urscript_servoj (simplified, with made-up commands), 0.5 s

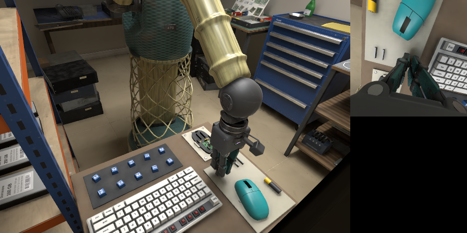R joints 120 -11 7 70 -2 -49 -2, 907 -26 45, 0 0 -100, 28 -96 0, 8. Torso joints 655. Camera 1224 -267 511, -75 23 -62, 26 96 4
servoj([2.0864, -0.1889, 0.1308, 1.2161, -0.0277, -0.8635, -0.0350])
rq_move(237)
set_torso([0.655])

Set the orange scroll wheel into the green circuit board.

servoj([2.0979, -0.1894, 0.1331, 1.2201, -0.0266, -0.8704, -0.0342])
rq_move(255)
